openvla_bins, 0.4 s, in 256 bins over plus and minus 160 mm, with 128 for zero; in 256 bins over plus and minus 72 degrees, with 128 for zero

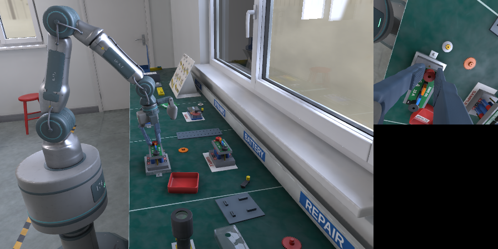R -131 72 1218, 14 90 41, 93 -26 25, 24. Base. Camera 629, -5 -92 -39

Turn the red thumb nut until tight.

129 128 127 129 145 135 35 128 128 128
